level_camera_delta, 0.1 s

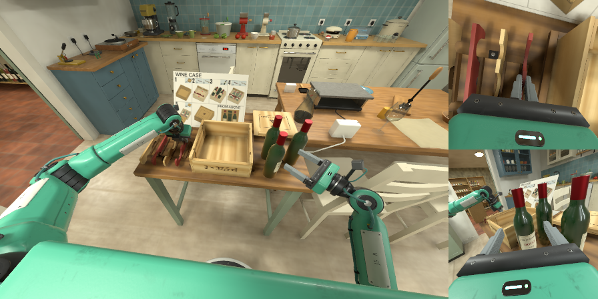R 252 409 341, -69 1 73, 73 0 69, 88. L -200 513 556, 4 93 38, 99 0 -11, 7. Base. Head 7 46. Camera 565, 0 72 69, 100 0 0

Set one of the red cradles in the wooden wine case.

R500500500 L501449501500500500493 B500500500
